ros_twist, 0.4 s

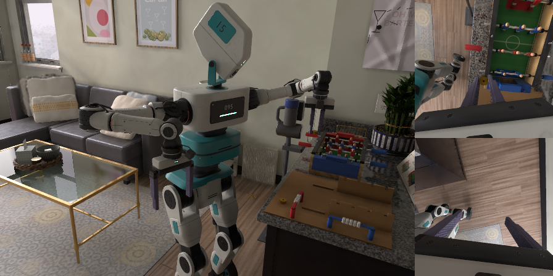R 287 -389 78, 0 0 -100, 0 -100 0, 128. L 341 397 185, 0 -1 -100, 80 60 -1, 25. Base. Camera 1098 -936 655, -71 62 -34, 65 76 2

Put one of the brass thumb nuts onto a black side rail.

right_twist: {linear: {x: 0.000, y: 0.000, z: 0.000}, angular: {x: 0.00, y: 0.00, z: 0.00}}
right_gripper: {position: 0.128}
left_twist: {linear: {x: -0.034, y: 0.113, z: 0.004}, angular: {x: 0.01, y: -0.01, z: 0.26}}
left_gripper: {position: 0.000}
cmd_vel: {linear: {x: 0.000, y: 0.000}, angular: {z: 0.000}}
